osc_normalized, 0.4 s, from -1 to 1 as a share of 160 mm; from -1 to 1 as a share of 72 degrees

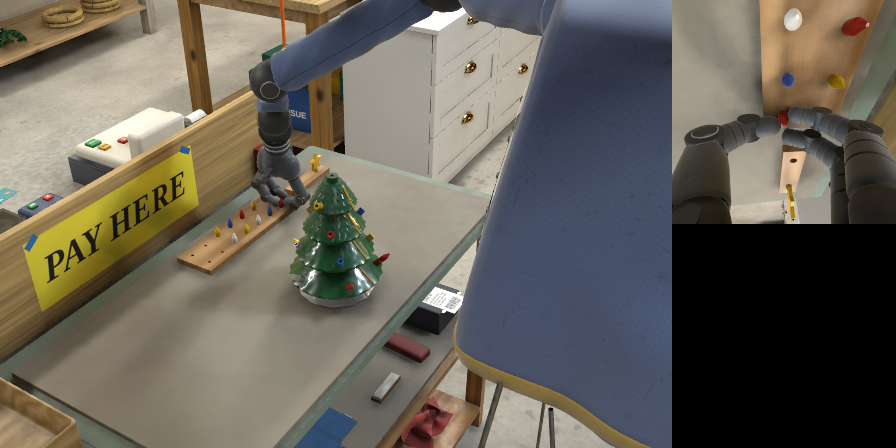R 902 -465 31, 12 -19 -97, 99 0 12, 4, tips 0 -15 159, 15 14 160, -15 8 160. Base. Camera -152 899 1070, 46 -70 -54, -85 -53 -3

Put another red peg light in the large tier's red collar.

[0.004, -0.001, 0.101, 0.000, 0.000, 0.000, 0.97, 0.000, 0.010, -0.004, 0.000, -0.010, -0.004, 0.000, 0.011, -0.003, 0.000, 0.000, 0.000]
